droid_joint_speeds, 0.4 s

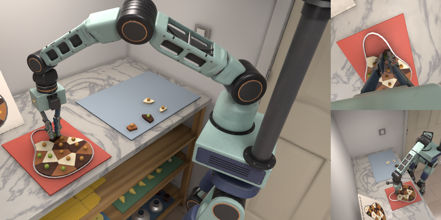R joints -34 58 -25 73 26 54 25, 607 207 45, 1 0 -100, -36 -93 0, 12. Torso joints 425. Base. Camera -31 780 719, 29 -77 -56, -90 -42 10

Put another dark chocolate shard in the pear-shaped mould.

[0.00, 0.01, 0.01, 0.00, 0.00, -0.01, 0.00, 1.00, 0.000, 0.000, 0.000, 0.000]
